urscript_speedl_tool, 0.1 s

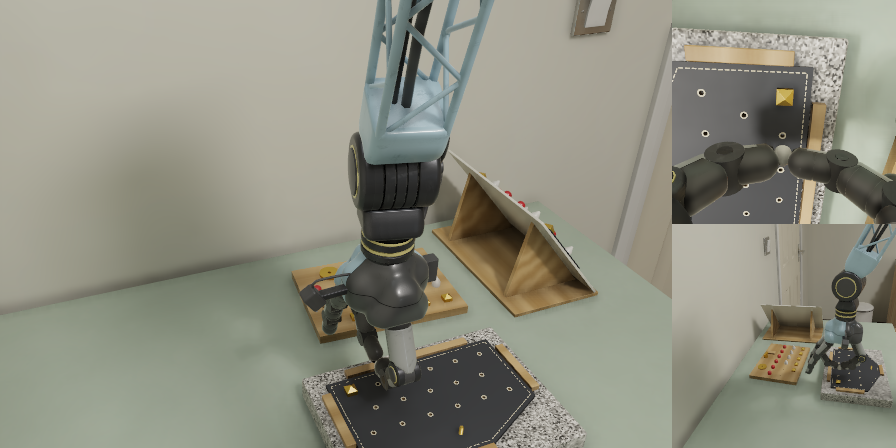R 53 568 602, -2 100 4, -36 -4 93, 6, tips 0 -16 158, 30 95 176, 0 13 160, -30 95 176. Camera 640, 0 52 86, 100 0 0

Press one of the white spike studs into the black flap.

speedl(in_tool([0.012, -0.007, 0.049, 0.00, 0.00, 0.00]), a=5)
rq_move(255)
set_thumb([0.000, 0.030, -0.020])
set_index([0.000, 0.000, 0.000])
set_middle([0.000, -0.040, -0.040])
set_ring([0.000, 0.014, -0.012])
